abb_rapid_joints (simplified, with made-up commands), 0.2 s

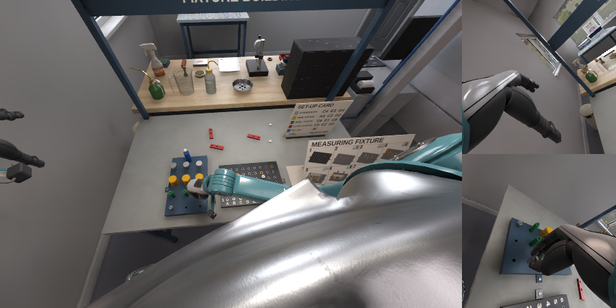R joints 7 19 -48 108 7 -61 16, 332 -30 100, 0 0 -100, 80 60 0, 9, tips 15 34 124, 24 57 126, 6 58 126. L joints 73 70 -76 134 15 -65 79, 499 264 447, 56 0 -83, -83 0 -56, 96, tips 15 12 123, 21 -106 124, 4 -106 125. Torso joints 535. Base. Head -28 56. Camera 80 -34 721, 50 -27 -83, -48 -88 0
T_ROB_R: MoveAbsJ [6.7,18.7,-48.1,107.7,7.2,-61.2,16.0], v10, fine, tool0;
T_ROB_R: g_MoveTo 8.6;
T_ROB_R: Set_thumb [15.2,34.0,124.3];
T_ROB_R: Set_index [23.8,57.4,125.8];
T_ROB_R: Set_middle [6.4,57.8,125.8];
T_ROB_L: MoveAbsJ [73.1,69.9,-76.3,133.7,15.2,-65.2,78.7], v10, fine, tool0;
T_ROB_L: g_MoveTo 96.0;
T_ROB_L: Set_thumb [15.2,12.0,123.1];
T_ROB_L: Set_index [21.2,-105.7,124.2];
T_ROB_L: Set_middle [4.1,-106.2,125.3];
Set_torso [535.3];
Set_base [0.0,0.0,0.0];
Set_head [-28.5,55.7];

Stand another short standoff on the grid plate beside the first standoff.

T_ROB_R: MoveAbsJ [3.7,27.4,-44.9,112.5,12.5,-58.0,14.7], v300, fine, tool0;
T_ROB_R: g_MoveTo 0.0;
T_ROB_R: Set_thumb [15.6,40.3,122.9];
T_ROB_R: Set_index [23.2,54.2,124.5];
T_ROB_R: Set_middle [6.3,55.6,124.7];
T_ROB_L: MoveAbsJ [73.1,69.8,-76.3,133.7,15.2,-65.3,78.7], v10, fine, tool0;
